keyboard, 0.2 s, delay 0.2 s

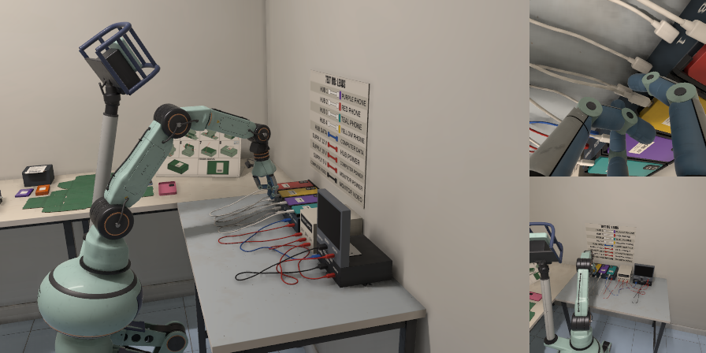R -2 636 1786, 13 99 4, 96 -13 24, 31, tips 0 28 102, 19 10 146, -18 11 146. Base. Camera 710, -1 30 95, 100 2 0

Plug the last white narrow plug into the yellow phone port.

> x14 index -6 -4 -1 middle 6 -3 -1
